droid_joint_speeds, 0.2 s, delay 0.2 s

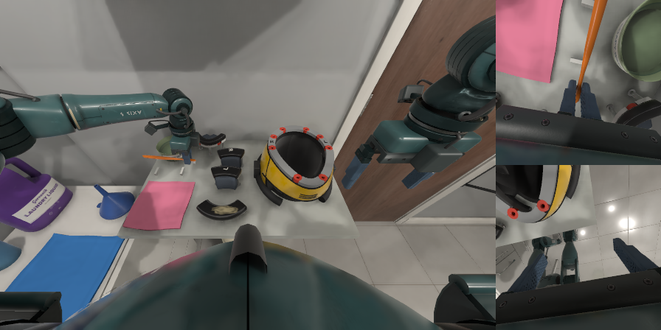R joints 112 70 -89 134 -69 100 -114, 302 -252 225, 0 0 -100, 0 -100 0, 110. L joints 94 35 -106 86 -91 82 -40, 521 211 65, 1 13 -99, 100 0 1, 10. Torso joints 430. Base. Head 0 47. Camera 109 0 477, 68 0 -73, 0 -100 0

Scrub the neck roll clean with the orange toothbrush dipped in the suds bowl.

[0.00, 0.00, 0.00, 0.00, 0.00, 0.00, 0.00, 0.00, -0.03, -0.27, -0.12, -0.83, -0.16, 0.13, -0.54, 1.00, 0.000, 0.000, 0.000, 0.00, 0.00, 0.00]
